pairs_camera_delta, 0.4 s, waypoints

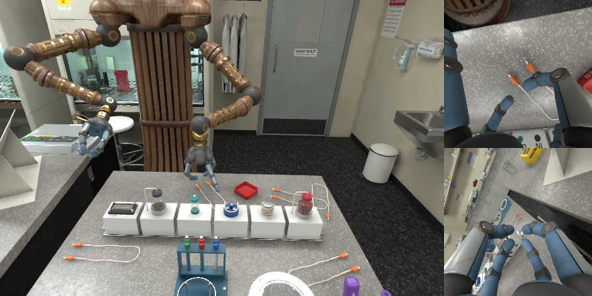R -591 15 1172, -8 82 -56, 23 56 79, 30, tips 0 -25 179, 25 0 179, 0 25 179, -24 0 179. L -106 146 1318, -3 88 47, 82 -25 52, 34, tips 0 27 163, 146 0 158, 0 -27 163, -146 0 157. Base. Camera 812, 2 -88 -47

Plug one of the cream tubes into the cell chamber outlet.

R: position x=+0 y=+0 z=+0 grip=+1 thumb thumb_x=+0 thumb_y=+1 thumb_z=+0 index index_x=+0 index_y=+0 index_z=+0 middle middle_x=+0 middle_y=+0 middle_z=+0 ring ring_x=+0 ring_y=+0 ring_z=+0 | L: position x=-20 y=+26 z=+22 rotation rx=+0.0 ry=+4.2 rz=+1.7 grip=+1 thumb thumb_x=+0 thumb_y=+0 thumb_z=+0 index index_x=+0 index_y=+0 index_z=+0 middle middle_x=+0 middle_y=+0 middle_z=+0 ring ring_x=+0 ring_y=+0 ring_z=+0 | base forward=+0 left=+0 turn_left=+0.0
